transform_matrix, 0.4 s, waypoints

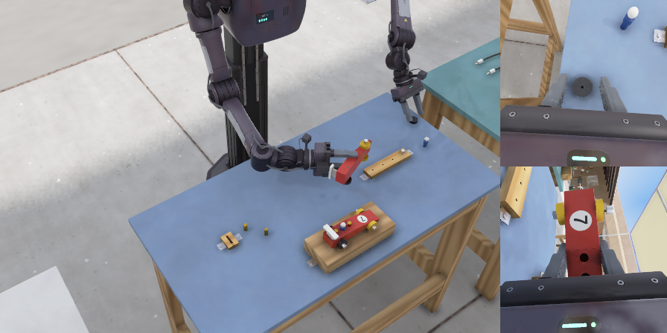R 628 20 130, 50 87 0, 0 0 100, 44. L 467 405 33, 58 10 -81, 17 -99 0, 48. Base. Camera 1576 -770 1396, -62 29 -73, 44 90 -3
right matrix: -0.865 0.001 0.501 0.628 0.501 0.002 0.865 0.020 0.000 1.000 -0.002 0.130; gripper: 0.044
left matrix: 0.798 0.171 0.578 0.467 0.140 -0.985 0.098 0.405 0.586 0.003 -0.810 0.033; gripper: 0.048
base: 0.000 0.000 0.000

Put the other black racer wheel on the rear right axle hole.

right matrix: -0.865 0.000 0.501 0.628 0.501 0.001 0.865 0.020 -0.001 1.000 -0.001 0.130; gripper: 0.034
left matrix: 0.798 0.171 0.578 0.467 0.140 -0.985 0.098 0.406 0.586 0.003 -0.810 0.018
